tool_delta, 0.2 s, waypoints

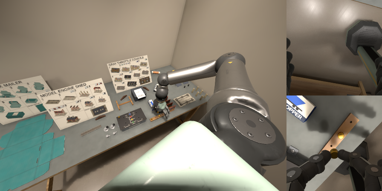R 118 653 403, 2 100 1, 92 -1 -39, 9, tips 0 -14 145, 23 84 142, 0 12 146, -23 79 145. L -548 358 -133, 0 100 0, 82 0 57, 126, tips 0 76 145, 23 -74 147, 0 -74 147, -23 -74 147. Base. Head -34 49. Camera 742, 0 75 66, 100 0 0

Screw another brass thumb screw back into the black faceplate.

R480477500500499452491t500508497i500496502m500487494r500500500 L500500501 B500500500
